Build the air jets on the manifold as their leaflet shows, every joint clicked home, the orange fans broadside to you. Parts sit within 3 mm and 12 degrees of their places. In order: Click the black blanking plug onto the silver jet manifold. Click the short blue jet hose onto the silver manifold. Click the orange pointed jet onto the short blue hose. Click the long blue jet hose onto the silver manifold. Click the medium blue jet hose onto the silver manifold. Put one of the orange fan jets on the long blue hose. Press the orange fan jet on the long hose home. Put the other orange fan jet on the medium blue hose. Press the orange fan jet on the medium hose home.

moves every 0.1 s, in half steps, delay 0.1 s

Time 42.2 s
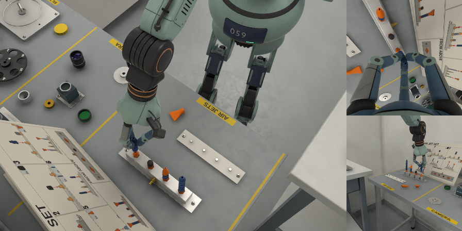C560 R477682335480594471402481506010t500487646i510506646m489507646e533580414

R502506501500502500500
hold
R500500500
hold
hold
R500502497507500498500
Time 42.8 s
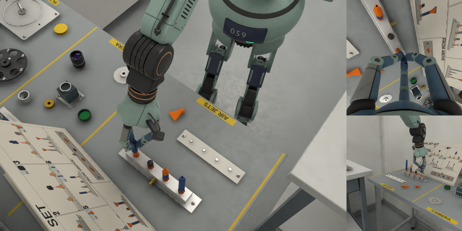C560 R477683335480594472402481507010t500487646i510506646m489507646e532581414

R499504494512500494500
R498508496509500495500
R498510499
R500512500
R500512500
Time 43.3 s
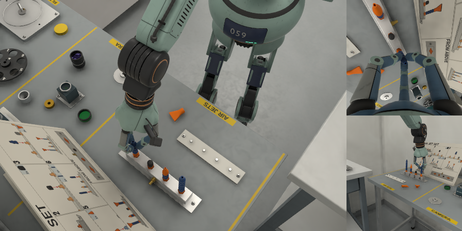C560 R477685335483596477401484506010t500487646i510506646m489507646e531584411

R500516500
R498520499
R498524499t500515492m518486487
R500530497
R498530499t500514493i481489488m519488488
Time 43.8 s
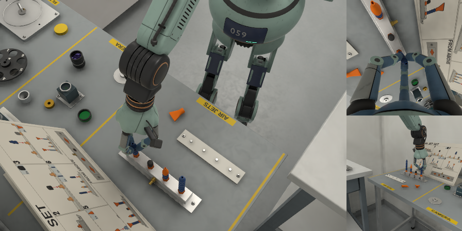C560 R477687334482596476402484506009t500487645i510506645m489507646e530586411

R498528499
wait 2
R500516500
R500506500
R500498500
R500494500
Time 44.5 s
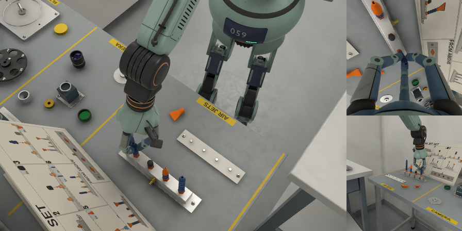C560 R477687334483596477401484506009t500487645i510506645m489507646e531585411

R500494500
R500494500
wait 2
R500496500t500508496i491495495m511494494
R500498500t500501500i499500500m501500500
Rt500498500i502501500m498501500
R502492501t500496500i504502500m497502500
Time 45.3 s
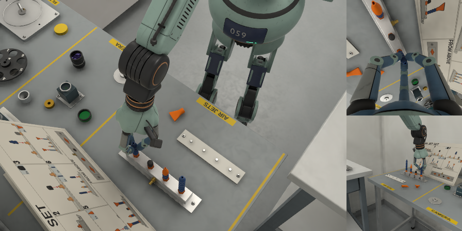C560 R477686334483596477401484506012t500485647i511506646m487507647e531585411

R504468505t500491499i509505499m492505499
R509448512501502498500i509505500
R517460523504512495500t500495501m495503500
R525484532503524492500t500499501i503502501
R531504542505532491500
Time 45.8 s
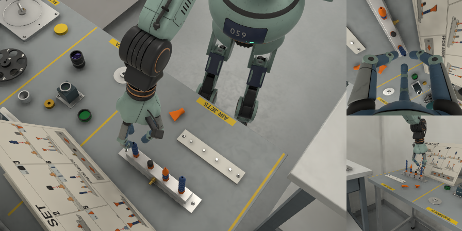C560 R480678338484596479402486512031t500476647i520511646m480512646e534578415

R536516548505534491500
R538522552505536491500
R540522553506536489500
R540522556506536489500
R540522556506536489500
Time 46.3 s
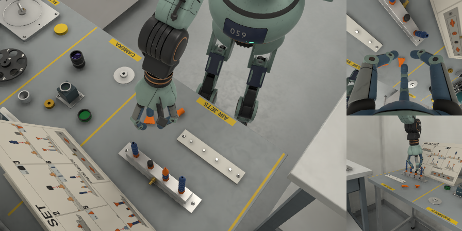C560 R490682352487598487410493543032t500476647i521512647m479512647e538572420

R541522555506536489500
R540522553506536489500
R536522551506536489500
R531522545506536489500
R527526536505532491500
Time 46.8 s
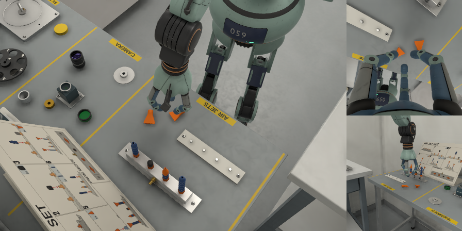C560 R500688365492600494427498568032t500476647i521512647m479512647e541569423

R522532530505530491500
R512538520505526494500
R507544511505524494500
R502532504
R502516501501504498500
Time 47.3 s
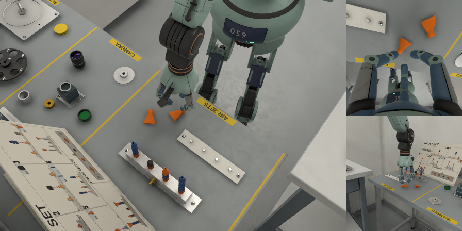C560 R505697372499600499448500586032t500476647i521512647m479512647e539571421

R502504501
hold
hold
Rt500492500i497499500m504497501
hold
Rm504497501
